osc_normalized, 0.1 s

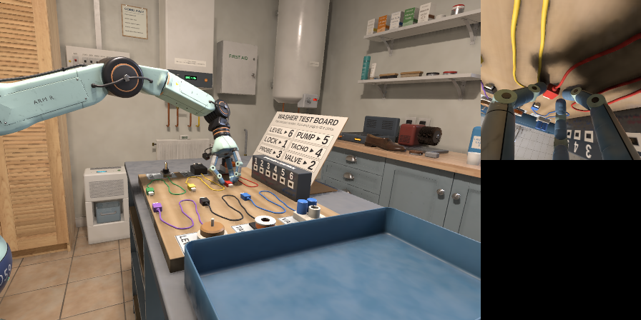R 624 78 866, 5 -52 -85, 100 3 3, 22, tips 0 -34 147, 10 6 146, -10 6 146. Base. Camera 278 -703 1116, 42 88 -21, 90 -42 5

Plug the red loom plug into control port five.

[0.000, 0.000, 0.000, 0.000, 0.000, 0.000, 0.68, 0.000, 0.000, 0.000, 0.001, 0.006, 0.001, 0.000, 0.000, 0.000, 0.000, 0.000, 0.000]
